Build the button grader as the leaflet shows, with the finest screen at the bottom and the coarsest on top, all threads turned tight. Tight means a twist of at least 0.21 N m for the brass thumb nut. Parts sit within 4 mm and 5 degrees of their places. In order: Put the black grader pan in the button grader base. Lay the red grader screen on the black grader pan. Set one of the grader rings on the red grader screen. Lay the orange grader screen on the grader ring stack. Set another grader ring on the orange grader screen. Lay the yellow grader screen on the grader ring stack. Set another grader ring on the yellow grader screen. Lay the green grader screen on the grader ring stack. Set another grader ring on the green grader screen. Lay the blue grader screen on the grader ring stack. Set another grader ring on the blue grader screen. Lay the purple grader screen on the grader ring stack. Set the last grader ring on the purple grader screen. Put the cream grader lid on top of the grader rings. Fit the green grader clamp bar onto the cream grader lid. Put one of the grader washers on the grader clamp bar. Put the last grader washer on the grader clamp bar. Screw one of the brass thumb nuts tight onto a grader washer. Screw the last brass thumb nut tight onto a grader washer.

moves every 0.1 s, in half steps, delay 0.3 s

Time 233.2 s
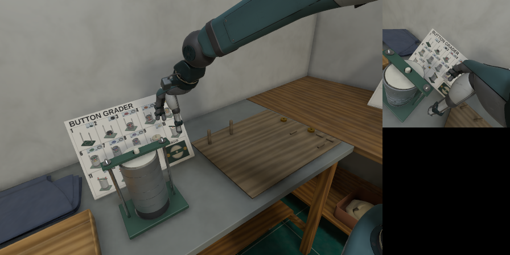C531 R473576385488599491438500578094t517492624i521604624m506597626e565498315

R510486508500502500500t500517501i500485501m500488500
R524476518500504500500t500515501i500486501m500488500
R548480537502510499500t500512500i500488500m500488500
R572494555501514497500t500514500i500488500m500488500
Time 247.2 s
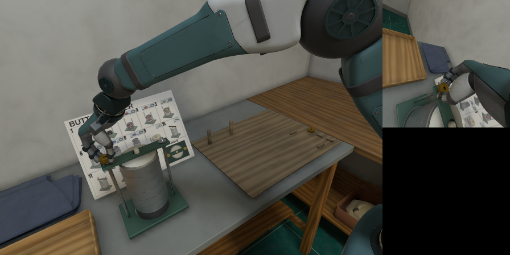C531 R432582359500600500408500540025t515527625i524565625m507567625e539510318

R484500514i500501500
R481500482500496500500i500501500m499500500
R480498456501492502500
R479500446501490502500
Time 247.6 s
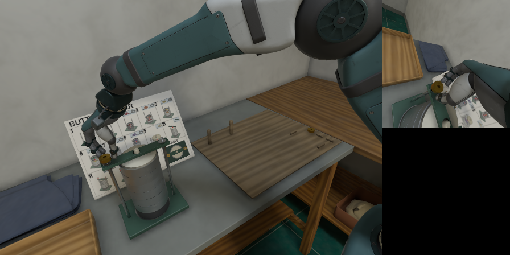C531 R432582364500600500409500542032t515523625i524569625m507570625e538511320

R494500448500492500500t508507499
R521500460500496500500t507510499
R539498489500502500500t502504499
R538498524500506500500t499500500
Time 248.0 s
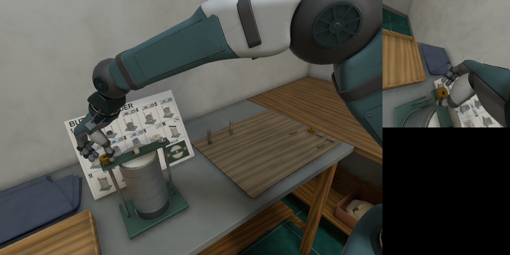C531 R428582358500600500407500538040t511516625i524570625m506570625e536511318

R527502549500510500500i500501500
R529502564499512498500
R512500556499510498500m499492498
R478502539i499493499m500497499
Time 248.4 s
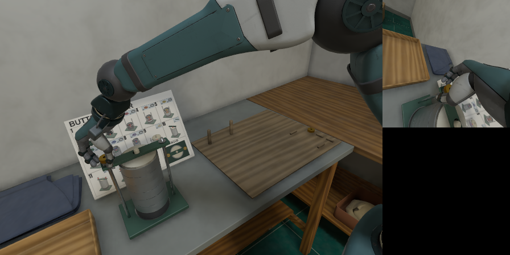C531 R433582355500600500407500537034t516524624i524570625m507576626e541508316

R458502508500498500500
R462502476500494500500i500499500m500501500
R475498454501490502500
R479498446501490502500t505502500
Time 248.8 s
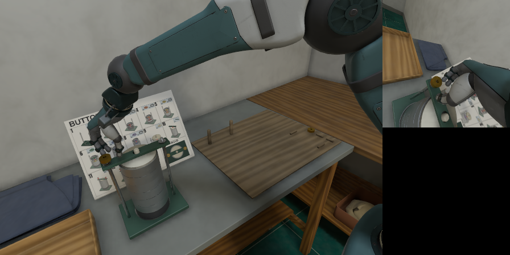C531 R434582365500600500410500543032t515523624i524571625m506569625e539510319

R494500448500492500500t509507500
R523500459500496500500t508510499
R542498490500502500500t502504500
R536498525500506500500t499500500
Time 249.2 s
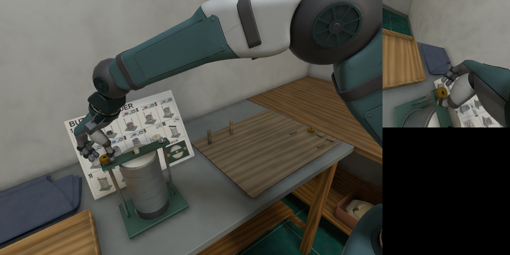C531 R429582358500600500407500538040t510516625i524570625m506570625e536511318

R525502550500510500500m500499500
R529504564500512500500m499494499
R514500555500510500500m499492499
R478502539499504498500m500497499
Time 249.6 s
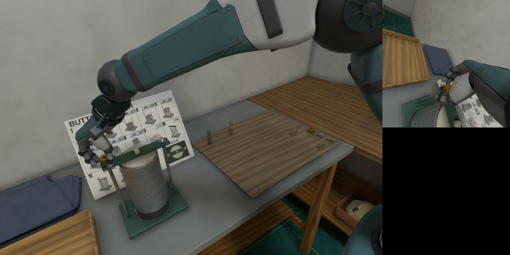C531 R433582355500600500407500537034t517524624i524570625m507576626e541508316

R456502509499498498500i499496500m500499500
R461502476500494500500m500501500
R476498454501492502500i500500501
R479498444501490502500i500501500
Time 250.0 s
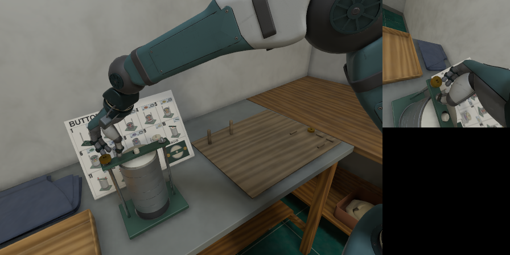C531 R434582365500600500410500543032t516524624i524571625m506569625e540510319

R494500448500492500500t508507500
R521500460500496500500t507510499
R542498490500502500500t502504500
R536498525500506500500t499500500
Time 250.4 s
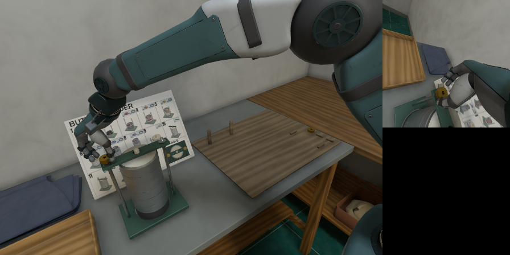C531 R428582358500600500407500538039t511516625i524570626m506570625e536511318

R525502550500510500500
R529504564499512498500
R514500555499510498500i500499500m499493499
R478502539500504500500i499493499
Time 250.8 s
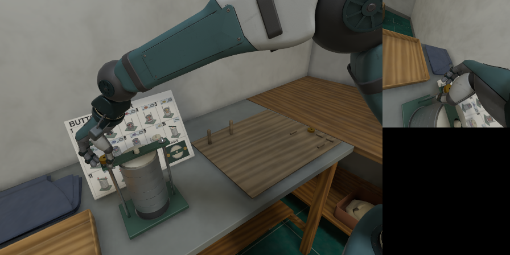C531 R433582355500600500407499537034t516525624i524571625m508576626e541508316

R456502509500498500500m500499500
R462502476500494500500i500499500m500501500
R476498454500490500500
R479498444501490502500t505502500
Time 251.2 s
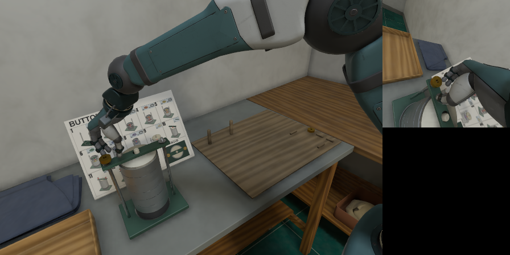C531 R434582365500600500410500543032t515524624i524571626m506569625e540510319

R494500448501492502500t509506500
R521500460t508510500
R542498490500502500500t502504500
R536498525500506500500t499500500
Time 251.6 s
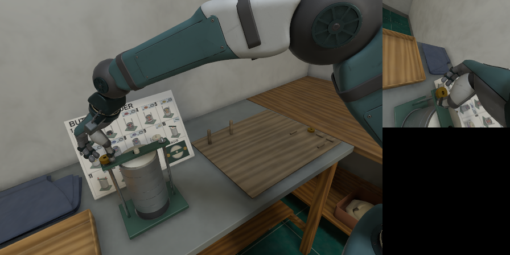C531 R428583358500600500407500537040t510516625i524570626m506570625e536512318

R525502550499510498500
R529504564499512498500m499494499
R522500552500510500500m499492499
R498502529i498494499m500497499
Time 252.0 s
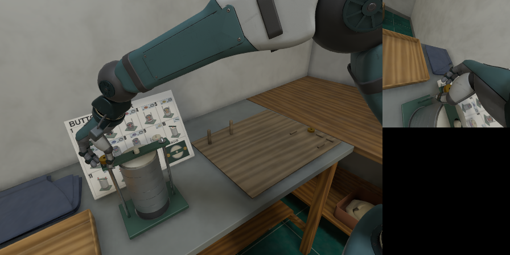C531 R433582355499600501407499537034t517524625i524570626m507576626e541508316

R483502512i499495499m500500499
Ri500499500m500501500
R497498499500500500500
hold
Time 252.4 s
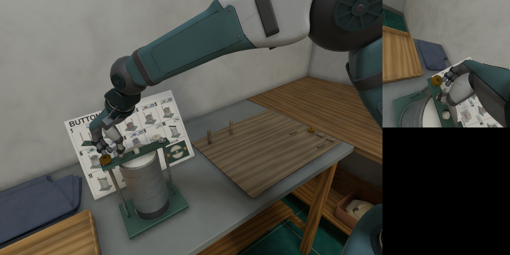C531 R436583364499600500410499543032t515523624i524571626m506569625e541509319

hold
hold
R488500508
R477500508500498500500
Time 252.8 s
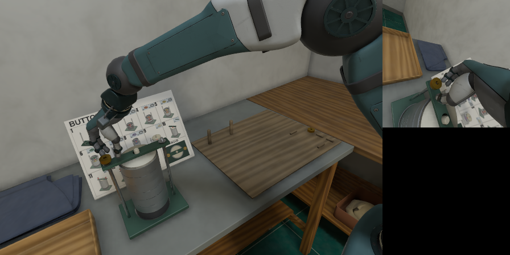C531 R434582364500600500410500543032t515523624i524570626m506570625e540509319

R473502488500496500500
R476502463500492500500
R478498448500490500500
R481500445500490500500t507504500
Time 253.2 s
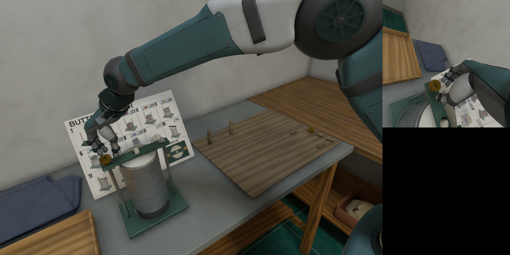C531 R432583366500600500409500542032t515523624i524570626m506570625e538511320

R504500452t509509500
R533500467t505508499
R542498505500504500500t500502500
R530500537500508500500
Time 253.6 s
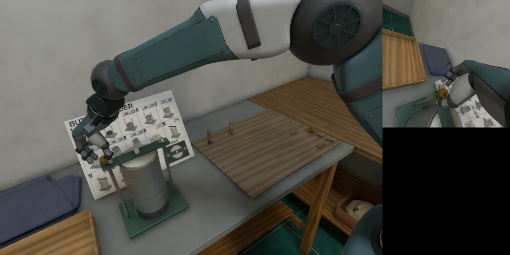C531 R428583357500600500407500537038t513518625i524570626m506570625e536511318

R525504559499512498500t498499500
R527502563499512498500t499499500
R501500550m499494498
R467502528i498494499m500499500
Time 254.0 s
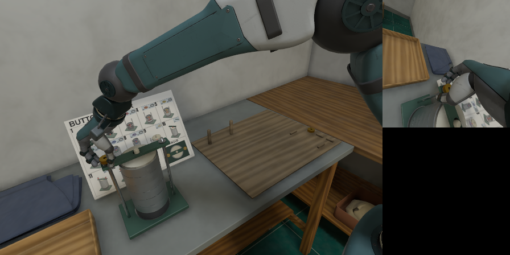C531 R433583356499600501407499538034t516524624i524570626m507576626e541508316

R456502496500496500500
R468500464500492500500
R478496448501490502500i500501500
R481500445501490502500t507503500
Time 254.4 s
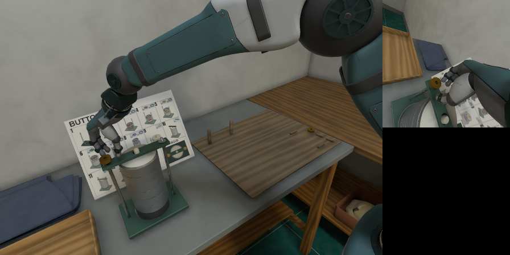C531 R433583365500600500410500543032t515523624i524570626m506569625e538511320

R504502452t509509500
R532500470t505508499
R542496505500504500500t501502500
R532498536500508500500t499500500
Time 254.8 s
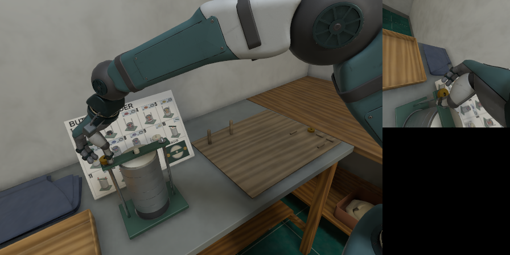C531 R428583357500600500407500537038t512518625i523570625m506570625e536511318

R526504556499510498500t498499500
R527502563499512498500m499493498
R501502550i500496499m499493498
R467502528500502500500i499493499m500499499
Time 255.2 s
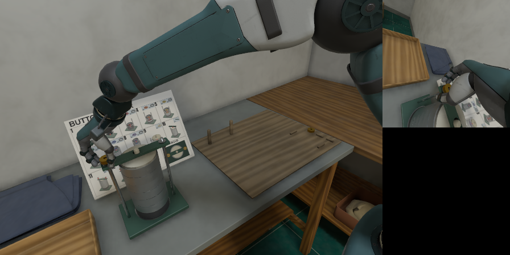C531 R433583356499600501407499538035t516524624i523571625m508576627e541508316

R455502494500496500500i500498500m500501500
R466500465500492500500
R479498450500490500500
R481500445500490500500t508503500
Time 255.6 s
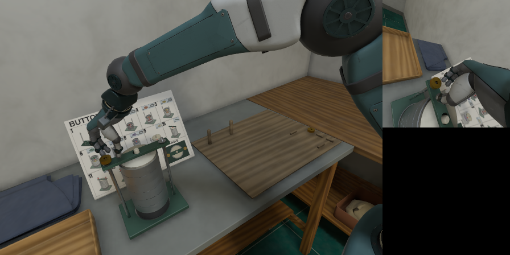C531 R433583365500600500410500543031t515524624i524570625m506569625e539510320

R504500452t510508500
R531500468t506508499
R542498505501504502500t501502500
R532498536500508500500t499500500
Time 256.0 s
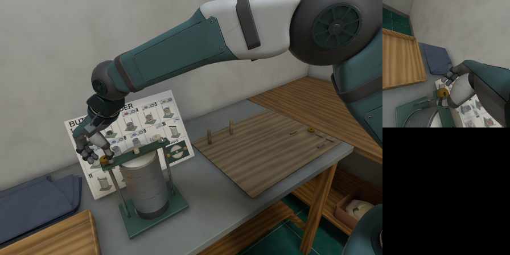C531 R428583357501600500407501537038t512518625i524570625m506570625e536512318

R526502556499510498500t498499500
R527502563499512498500m499493499
R501502550500508500500m499493499
R467502528500502500500i498493499m500498500
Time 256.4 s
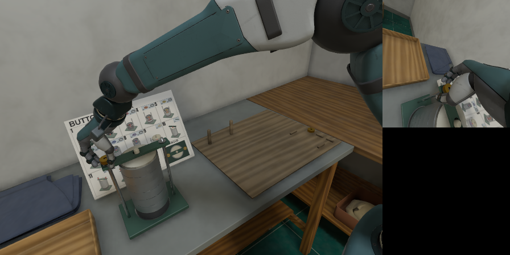C531 R433583356500600500407500538035t517524624i524570625m508577626e541508316

R456502496500496500500i499498499
R466500465500492500500m500501500
R479498450500490500500i500501500
R481500445500490500500t507503500
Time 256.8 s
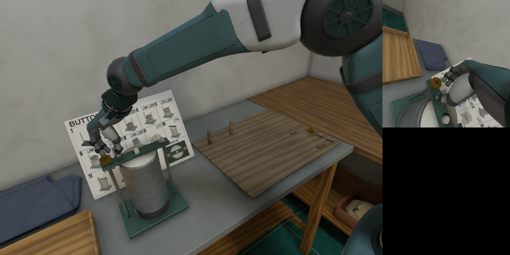C531 R433583365500600500410500543031t515524624i524570625m506569625e539510320

R504502452501494502500t509508500
R531500468t505508500
R544496504500504500500t501502500
R532498536500508500500t499500500
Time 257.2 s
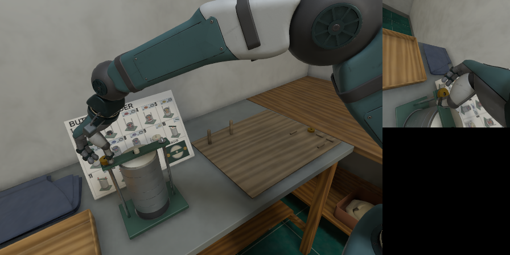C531 R428583357501600500407501537038t512518624i523570625m506570625e536512318

R524504557499512498500
R528502562499512498500t499499500m499493499
R512502545i500496500m499493499
R490502522i499493499m500498499
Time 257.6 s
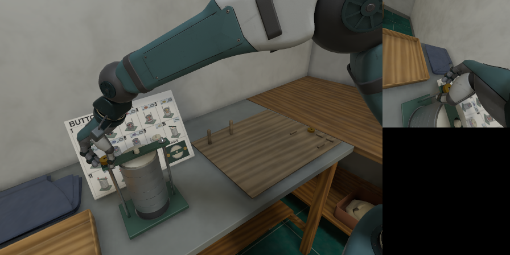C531 R433583356499600501407499538035t516524624i523570625m508577626e541508316

R484502508i500497500m500501500
R492500502500500500500
Ri500501500
hold
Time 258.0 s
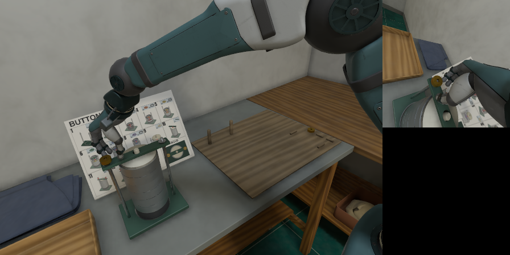C531 R435583364500600500410500543031t516523624i524570625m506569625e540509319

R498500501
R489500505
R478500506
R473502488500496500500
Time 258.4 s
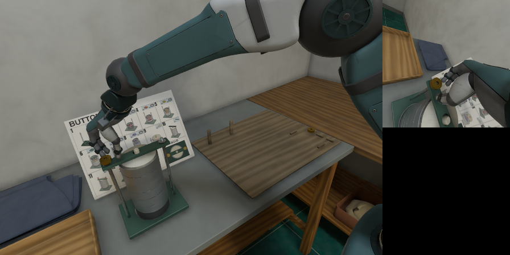C531 R434583365500600500410500543032t516523624i524570625m506570625e540510319

R475502465500492500500
R479498450500490500500
R483500444500490500500t507504500
R504500452t510509500
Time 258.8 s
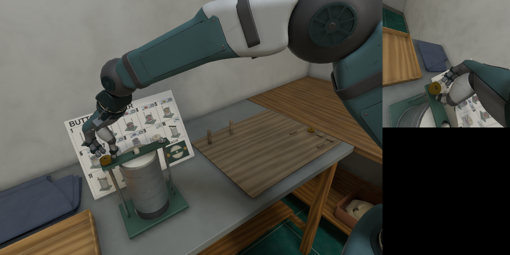C531 R431584364500600500409500542034t514522624i524571625m506571625e537512320

R531500468t507509499
R542498505500504500500t501502500
R532498536500508500500t499499500
R525502559500512500500t498498500m499497499
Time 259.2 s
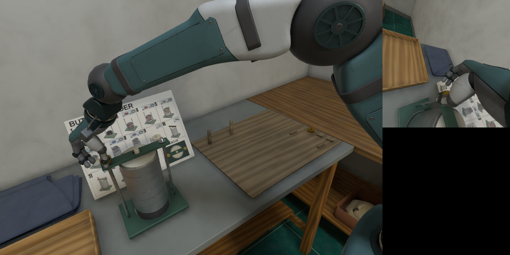C531 R428584355501600500407500536034t515522624i524571625m506571625e537511317

R529502564500512500500m498493498
R512500541m499493498
R486500513i499493499m500498500
R474502492500496500500m500500501
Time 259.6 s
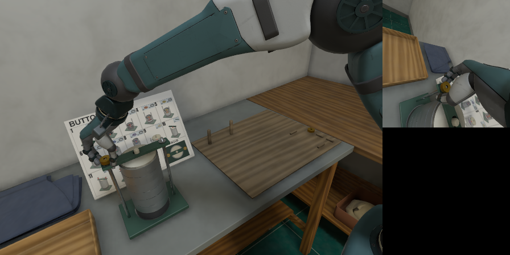C531 R434583359500600500408500540036t516524624i525573626m507575626e541508317

R480500481500494500500i500499500
R490498478m500501500
R493498481500498500500
R496500491500498500500
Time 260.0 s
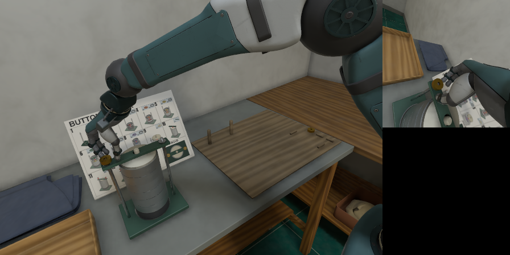C531 R433584363500600500409500542032t516523624i524570625m506570625e540509319

hold
R500500500
hold
hold
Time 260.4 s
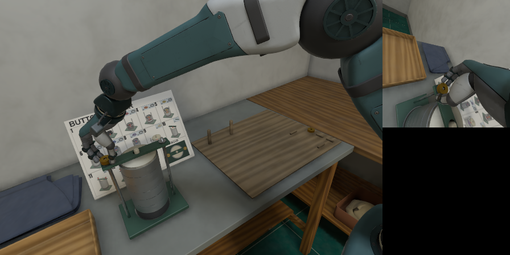C531 R432583359500600500408500539032t516523624i524570625m506570625e539510318

hold
R500500500507488497500
R499500498513478494500t499505500i500495500m500494500
R499500498511484495500t500502500i500499500m500499500
Rt501512497i499494499m500494498
Rt502523493i499490497m500491496
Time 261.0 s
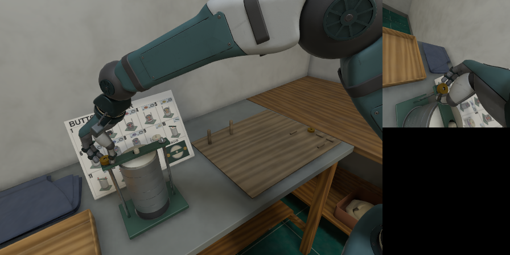C531 R432583359501600502407500537032t516523624i524570625m506570625e539510318

Rt503531488i498486495m499487494
hold
R498498501t503530489i498487496m500488496
R499498503493510503500t503530488m500488496
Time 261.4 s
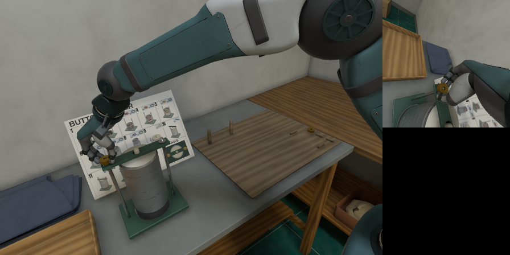C531 R432584359503600507405500530023t516527623i523565625m506565624e539510318

R500498504485522507500
R500498504482528508500
R501498506483528510500
R501498506483528510500
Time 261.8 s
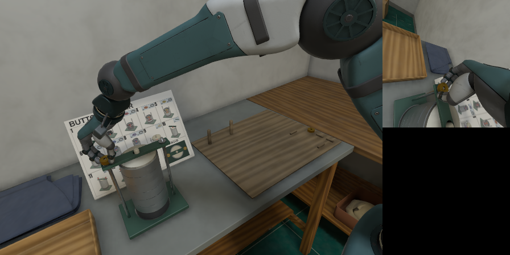C531 R432584359502600504406500534021t515529623i524564624m506565624e539510318

R501500506483528510500
R503500505483528510500
R503500505482528513500t508530488m500487495
R503500505483530515500
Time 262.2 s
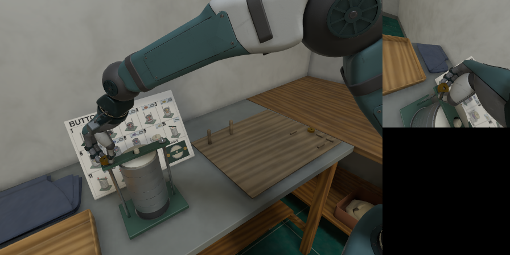C531 R432584359495600492414500552021t512529623i524564625m506565624e540509318

R504500505484526514500
R503500505491516509500
R502500504495508504500t507523492i498490497m499489496
Rt502508498i499496499m500496499
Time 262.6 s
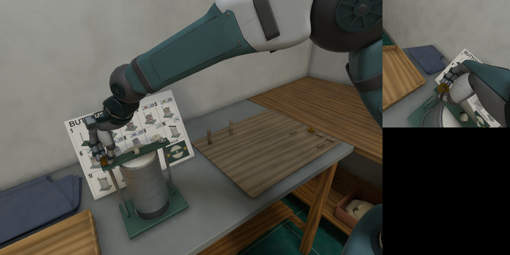C531 R432583359484597482426500567021t512529623i524564625m506565624e541508318

Rt500499500i500501500m500501500
Rt500497500i500503500m500503500
Rt500496500i500504500m500504500
hold
